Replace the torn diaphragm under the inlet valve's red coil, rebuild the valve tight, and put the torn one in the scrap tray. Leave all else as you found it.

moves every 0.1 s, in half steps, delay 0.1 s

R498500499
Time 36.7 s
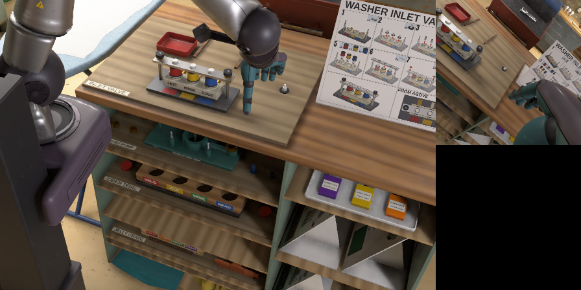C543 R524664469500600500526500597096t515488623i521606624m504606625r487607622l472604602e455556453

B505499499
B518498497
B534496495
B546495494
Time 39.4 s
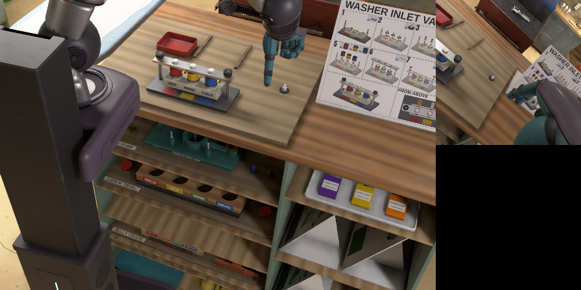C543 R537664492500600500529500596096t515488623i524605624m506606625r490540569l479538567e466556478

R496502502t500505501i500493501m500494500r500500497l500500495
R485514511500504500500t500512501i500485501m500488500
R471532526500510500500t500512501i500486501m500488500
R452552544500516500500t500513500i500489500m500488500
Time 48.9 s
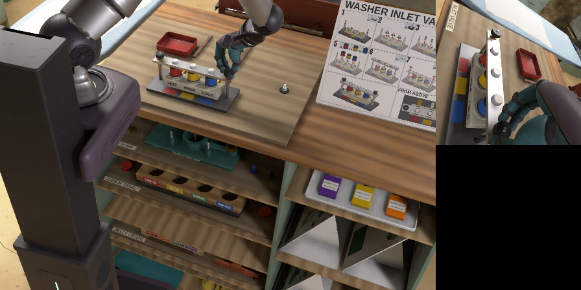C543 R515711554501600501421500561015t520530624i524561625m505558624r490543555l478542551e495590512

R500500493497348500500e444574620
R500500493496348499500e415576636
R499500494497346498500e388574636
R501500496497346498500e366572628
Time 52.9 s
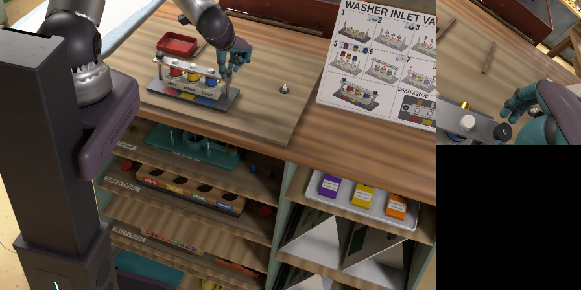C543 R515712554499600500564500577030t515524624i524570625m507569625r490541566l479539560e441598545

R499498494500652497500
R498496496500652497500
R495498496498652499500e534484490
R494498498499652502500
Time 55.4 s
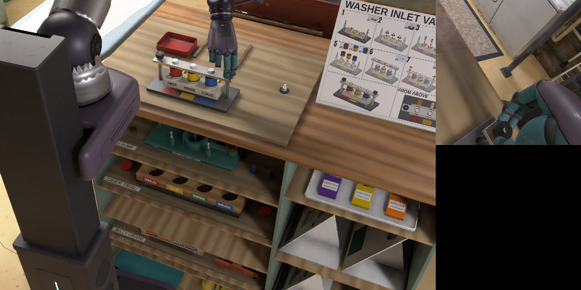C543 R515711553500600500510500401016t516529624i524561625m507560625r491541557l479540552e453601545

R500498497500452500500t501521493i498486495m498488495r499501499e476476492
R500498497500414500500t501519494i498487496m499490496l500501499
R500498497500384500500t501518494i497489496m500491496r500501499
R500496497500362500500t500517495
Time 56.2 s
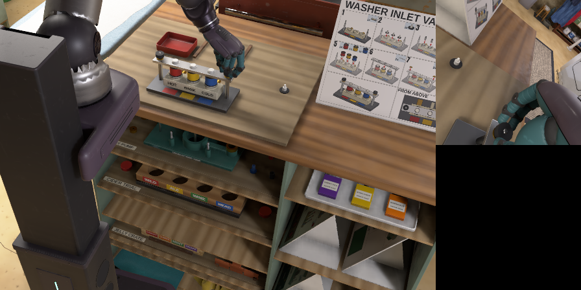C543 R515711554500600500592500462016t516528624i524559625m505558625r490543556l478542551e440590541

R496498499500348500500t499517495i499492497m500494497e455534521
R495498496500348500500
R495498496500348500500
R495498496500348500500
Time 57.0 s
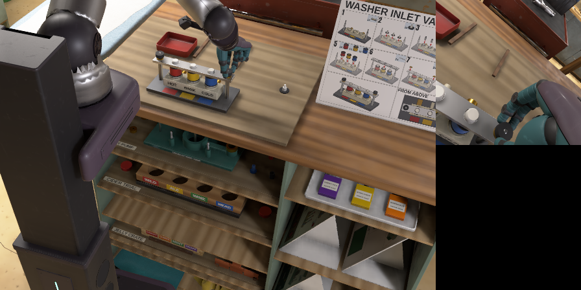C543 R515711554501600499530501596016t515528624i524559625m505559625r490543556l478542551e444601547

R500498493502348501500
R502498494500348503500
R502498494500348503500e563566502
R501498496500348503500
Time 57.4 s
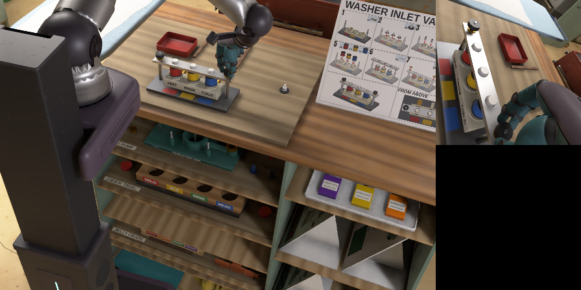C543 R514711554501600500440501580016t515528624i524559625m505559625r490543556l478542551e461612547

R501498496499348502500
R502498497499348502500
R502498497499348502500e502536507
R501498498500348500500
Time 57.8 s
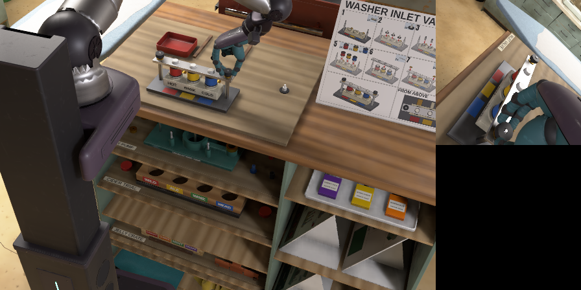C543 R514711554501600500401500510016t515529624i524559625m505559625r490543556l478542551e464620549

R501498498500348500500
R501498498500348500500
R501498498498346499500
R500498500498346499500
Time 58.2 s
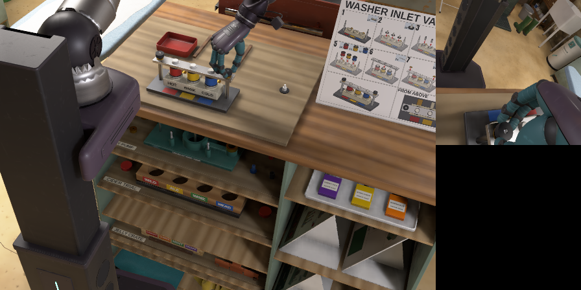C543 R515711553500600501425501434016t515528624i524559625m505559625r490543556l478542551e456624551

R500498500498346499500e373508521
R500498500498346499500
R500498500498346499500
R500498500498346499500e356486493
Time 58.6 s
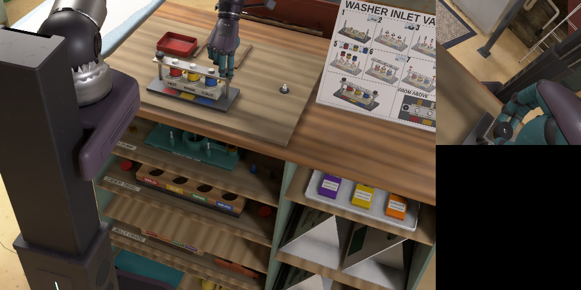C543 R515711553500600501488501401016t515529624i525560625m505559625r490543556l478542551e442624554

R497498500498352499500t500512497i498493498m500495498e356496486
R497498500497376498500t500504499i499498499m500498499
R498496499498410496500t500499500i500501500m500501500
R498498499500466497500t499496500i500502500m500503500
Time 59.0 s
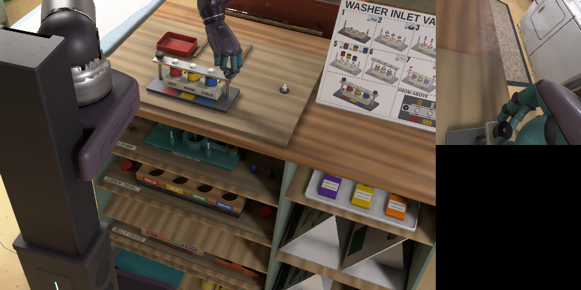C543 R515711553499600500564500423018t516528624i525562626m505560625r490543556l478542551e418621552

R498498499501520498500t499494500i500503500m500505500
R501500498501574498500t499494500i499507499m500509500r500498504l500499504
R502500497501612498500t500499500i499507499m501507500r500499504l500499503
R502500497500636500500r500498507l501498506
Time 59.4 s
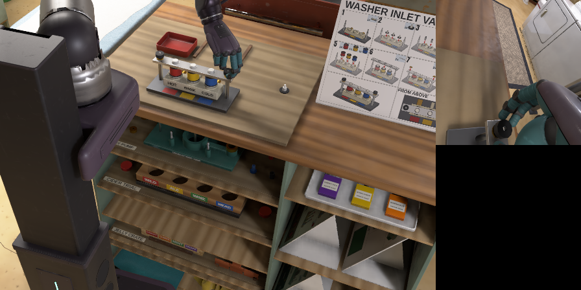C543 R514711554500600500551500414029t515523624i524567625m505567625r490542558l478541553e419623552

R501500496500648500500i500501500l500500503
R501498496500652500500r500500504l500500503
R501498496500652503500r500500502l500500502
R501498496500652503500r500500502
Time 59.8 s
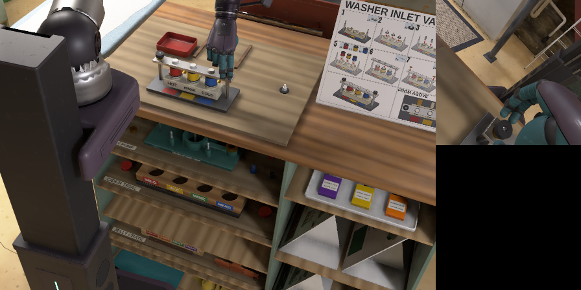C543 R514711554501600500475501403031t515524624i524570625m506570625r490541564l478540557e437628555

R501498496502654504500e628480475
R501496498502654501500r500500502l501500501e611464470
R501496498503654502500
R500496500503654502500
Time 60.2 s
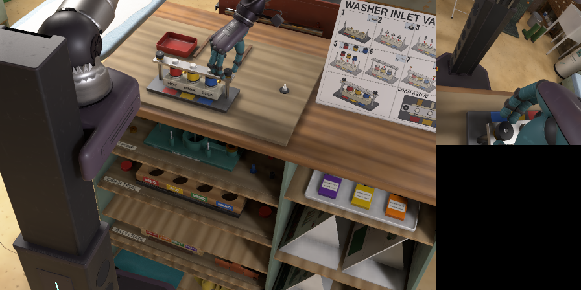C543 R515711553501600500408501461030t515524624i524570625m506570625r490541566l479540559e460624551

R500498500503654502500l500499501
R500496500503654502500
R500498500502654501500
R501498498502654501500
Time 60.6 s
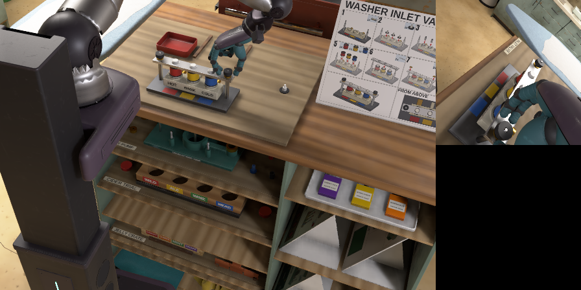C543 R515711554501600500409501542030t515524624i524570625m506570625r490541566l479539560e465616547

R500498497502654501500
R500498497502654501500e450442498
R501496496502654501500
R501498496501654498500
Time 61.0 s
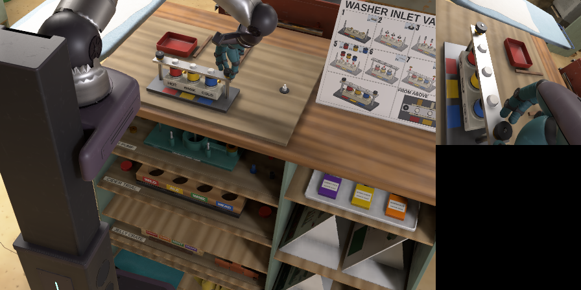C543 R515711554500600500460500592030t515524624i524570625m506570625r490541566l479539560e461609546

R499498494501654498500e397450501
R498498493500654500500
R499498492500654500500e380458494
R498498493500652500500
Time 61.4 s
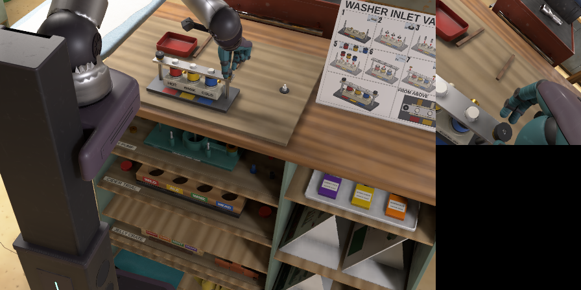C543 R515711554499600500550500587031t515524624i524570625m506570625r490541566l479539560e443599546

R498498493500652497500
R498498493500652497500
R498498493500654497500
R496496495498654499500
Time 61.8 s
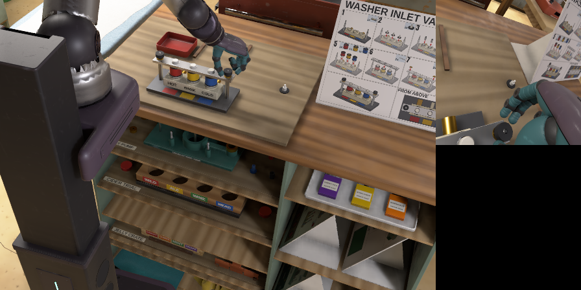C543 R516711554500600501598500522031t515524624i524570625m506570625r490541566l479539560e435591542

R495498496497654500500e545484489
R492498497499652502500
R491498498499652502500t500499500i500496500m500495500
R492500497499652502500
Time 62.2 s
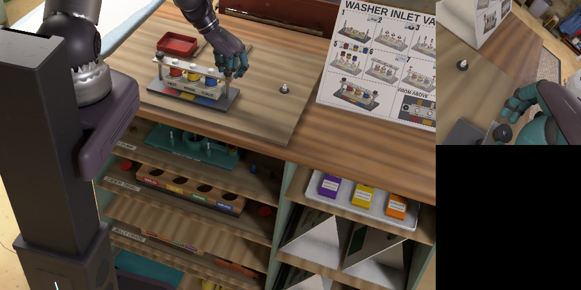C543 R516711554501600501587499452031t515524624i524570625m506569625r490541566l479539560e439589540

R491500498499648504500m500495500e578556522
R493500500499626504500i500496500m500495500
R496500499499598504500m500495500
R498498499499562504500i500496500m500495500
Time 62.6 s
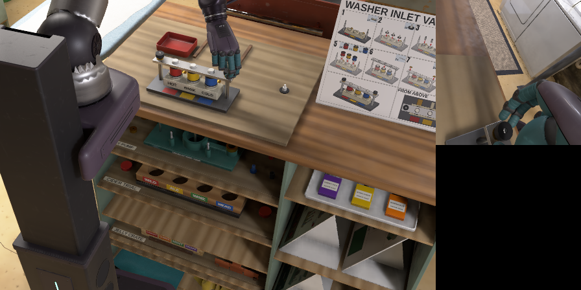C543 R515711553501600500530500405026t515523624i524564625m506563625r490541566l479539560e449597544

R498498499i500496501m500499500
Ri500496500m500500499
Ri500495500m500500499
Rt500502500i499498499m500498499
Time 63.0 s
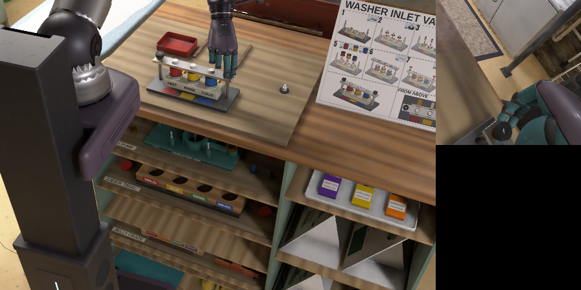C543 R515711553500600500510500401024t515523624i525560626m507562625r490541566l479539560e454600544

Rt501508499i499496499m500495499r500500498l500500499
R500500500500496500500t501514497i498493497m499492497r500500497l501500497
R500500500500478500500t501516496i498491497m499491496r500500497
R500498500501452498500i498491497m499491496r500500497l501501497
R498498499501414498500t501514497i498490497m500491497r500500497l501501497
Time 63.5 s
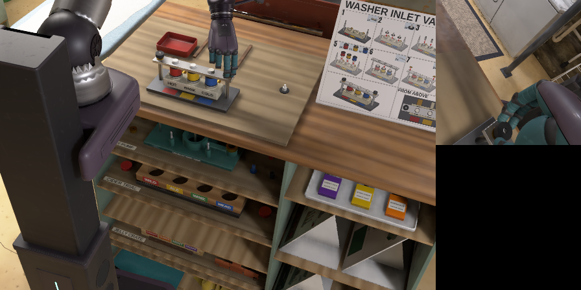C543 R515711553500600500513500401017t516528623i524560625m506560625r490540564l479539557e454600544

R498498499501382498500r500500497
R500498500500360500500r500500497l500500498
R500498500498350499500t500514496i499491497r500500497l500500498e436448475
R499498502498346499500
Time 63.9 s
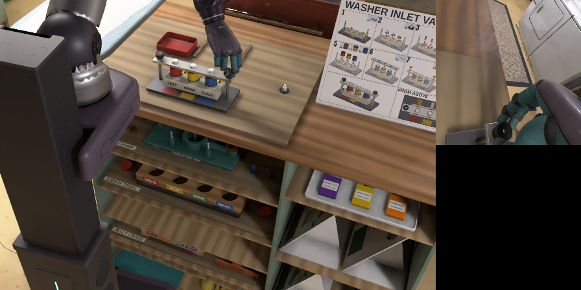C543 R515711553500600501561500421017t516528624i523559625m506560625r490540560l479540554e445593543

R497498500498346499500r500501497l500501498
R496498499500346500500
R494500498499348502500t501517495i498494498
R492500497499348502500
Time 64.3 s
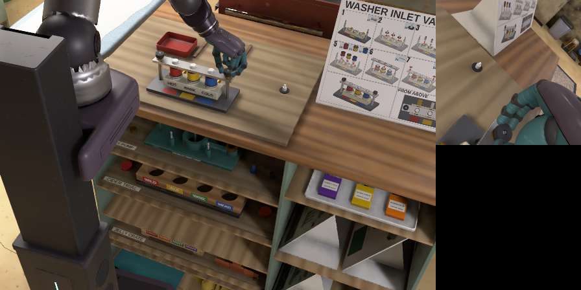C543 R516711554501600500600499503016t515527624i524557625m506559625r490541557l479541552e435590541

R492498497500348500500r499501499l500501499e508574540
R495498496500346500500e550572537
R496498495500346500500
R498498493502346501500e607556517
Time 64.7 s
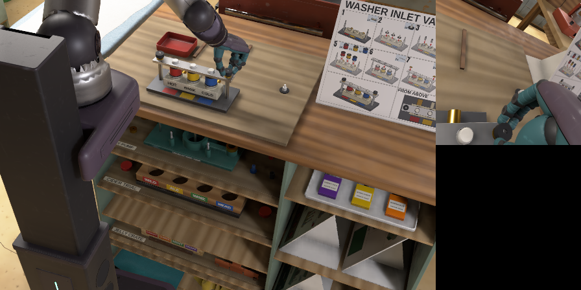C543 R515711554500600499566501575016t515528624i523558625m506560625r490542556l478542551e439600546

R498500493502346501500
R498500493502348501500
R500498493502348501500
R500498493500348503500e583560499
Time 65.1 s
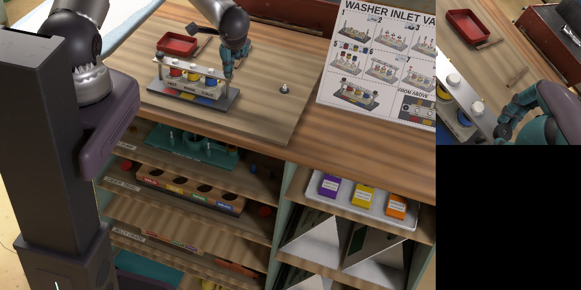C543 R515711554501600499488501599016t515528624i523558625m506559625r490542556l478542551e455607547

R500500493500348503500
R502500494499348502500t500515496i499492497r500501500
R502500494499346502500
R502500494499348502500
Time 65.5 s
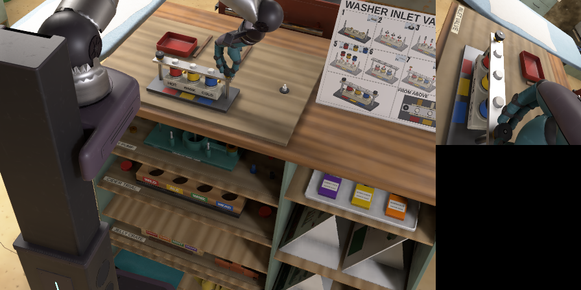C543 R514711554501600500419501558016t515528624i524558625m506560625r490542556l478542551e464616548

R502500497499348502500e502536507
R502498497499348502500
R502498497500348500500
R503498500500348500500
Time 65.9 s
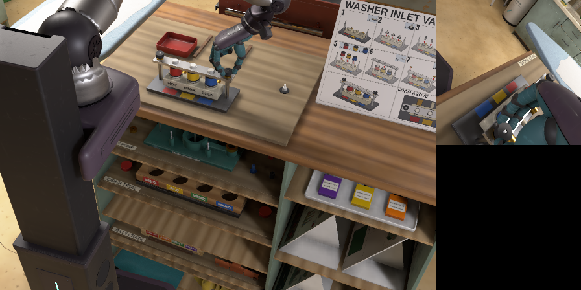C543 R514711553500600500402500479016t515528624i524558625m506560625r490543556l478542551e462622550

R503498500498348499500
R503500500498346499500e389520526
R502498501498346499500
R502498501498346499500
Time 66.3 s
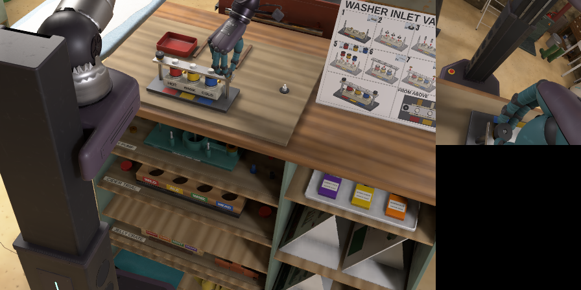C543 R515711553500600501449501414016t515528624i524558625m506560625r490543556l478542551e447624553

R502498501498346499500
R499498502498346499500e356484493
R499498502498350499500t500511497i499494498m500493497e365482485
R497498500498376499500t500504499i500498499m500498499e387496484
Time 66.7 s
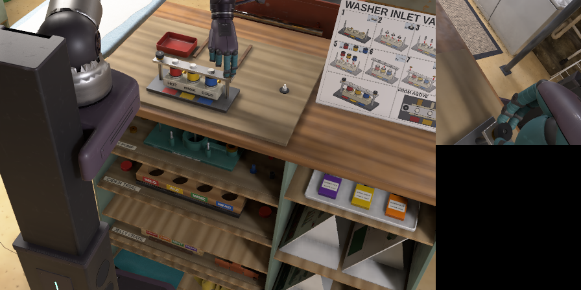C543 R515711553499600501529501404016t515528624i524559625m506560625r490543556l478542551e426621553

R497498500500410497500t500499500i500501500m500501500
R497498500500466497500t499496500i500503500m500503500
R498500499501518498500t499494500i499504500m500504500
R500500500501574498500t499494500i500509499m500509499r500499502l500499504
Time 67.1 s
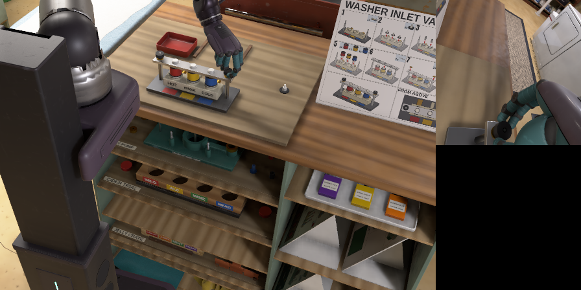C543 R515710553499600499568500426021t516527624i525562626m506562626r490543556l478542551e417621551

R501500498501612498500t500499500i499509499m500509499r500498506l500499503
R502500497500636500500i499506500m500505500r500499504l501498506
R501500496500648500500i500501500m500500501l500499503
R501498496500652500500i500498500m500498500r500500502l500500503
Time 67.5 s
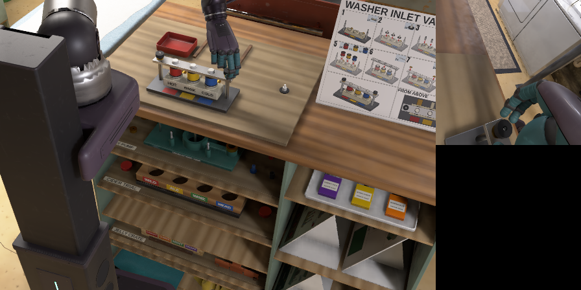C543 R514711554500600500526500403034t515523624i524571625m506571625r490541561l478540555e426627554

R501498496500654503500t500501501l500500502
R501498496500654503500r500500502
R501498498502654504500r500500502
R501498498502654501500r500500502l501500501e609464470
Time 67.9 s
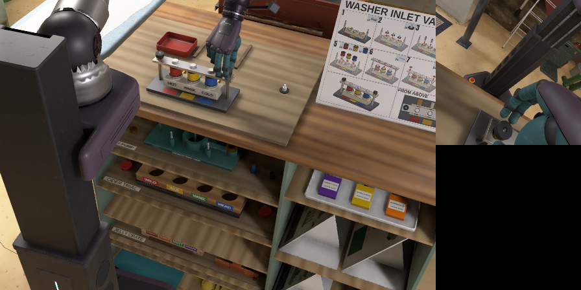C543 R514711554501600500447501415031t515524625i524570625m506569625r490541563l478540558e447629554

R501496498502654501500r500500502
R501496498503654502500
R500496500503654502500r500499501l500500501
R500496500503654502500r500499501
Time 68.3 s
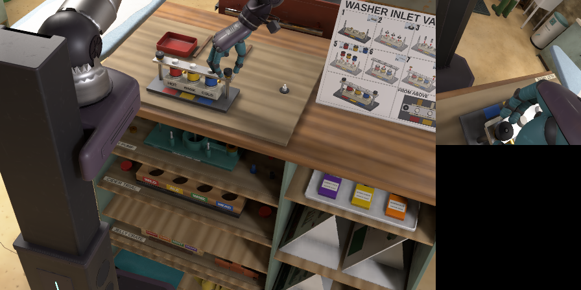C543 R515711553501600499402501481030t515524625i524569625m506569625r490541565l479540559e462623550

R500498500502654501500
R498498499502654501500
R500498497502654501500e465440494
R500498497503654500500
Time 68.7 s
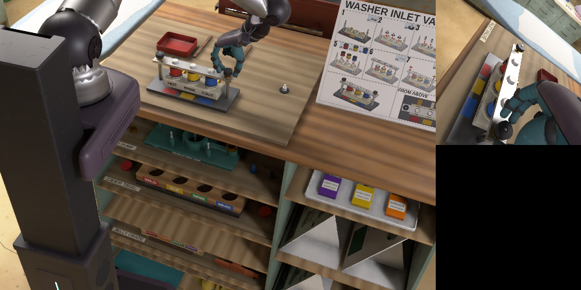C543 R515711554501600499420501560030t515524625i524569625m506569625r490540566l478539560e464614547

R500498497503654500500
R501498496501654498500e416446500
R499498494500654500500
R499498494500652500500e383456501
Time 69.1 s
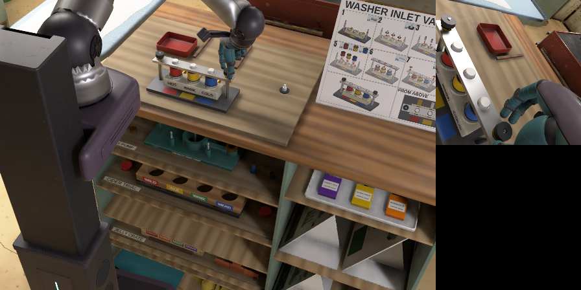C543 R515711554500600500501500600030t515524625i524569625m506569625r490540566l478539560e451603546

R498498493500652500500
R498498493501652498500
R498498493501654498500
R498498493500654497500
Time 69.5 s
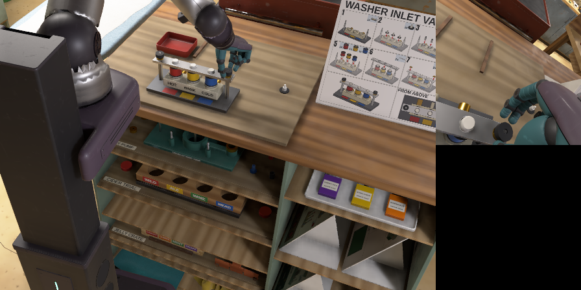C543 R515711554499600500566501575030t515524625i524569625m506569625r490540566l478539560e439598545

R499498494498654499500
R498496496498652499500e533456472
R495496496498652499500
R492496497497652500500
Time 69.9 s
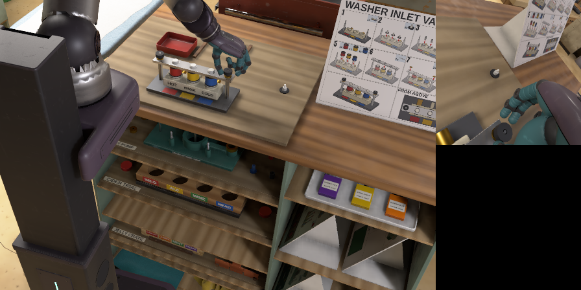C543 R516711554500600501600500491031t515524625i524569625m506569625r490540566l478539560e438588540

R491498498499652502500t500502499i500496500m500495500e561532515
R491500498499652504500
R494500498499648504500i500496500
R496498499499626504500t500499500i500496500m500495500
